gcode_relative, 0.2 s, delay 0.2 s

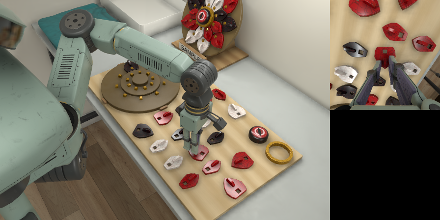R 570 -107 48, 0 0 -100, -98 -17 0, 19. Base. Camera 95 -487 787, 49 51 -71, 71 -70 -2

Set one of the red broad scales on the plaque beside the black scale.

G91 G1 X0.0 Y0.0 Z0.0 A0.0 B0.0 C0.0 S6.3
